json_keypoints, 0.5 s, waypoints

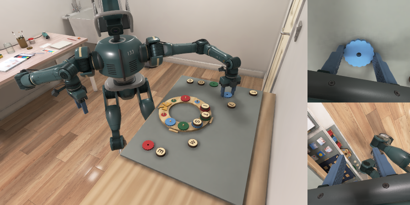R 373 -233 156, 0 0 -100, -84 -54 0, 54. L 320 599 27, -1 1 -100, 0 100 1, 57. Base. Camera 1196 -4 760, -78 13 -62, 21 97 -7
{"right": {"points": [373.7, -233.5, 276.0, 404.3, -213.0, 156.0, 342.3, -253.2, 156.1]}, "left": {"points": [320.9, 598.3, 147.2, 320.2, 637.7, 27.6, 320.2, 560.9, 26.9]}, "base": [0.0, 0.0, 0.000]}

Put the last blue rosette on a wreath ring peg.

{"right": {"points": [373.9, -233.6, 275.9, 404.5, -213.1, 155.8, 342.5, -253.3, 155.9]}, "left": {"points": [322.6, 554.7, 199.9, 320.7, 591.4, 80.2, 323.7, 519.9, 79.6]}, "base": [0.0, -0.1, 0.000]}
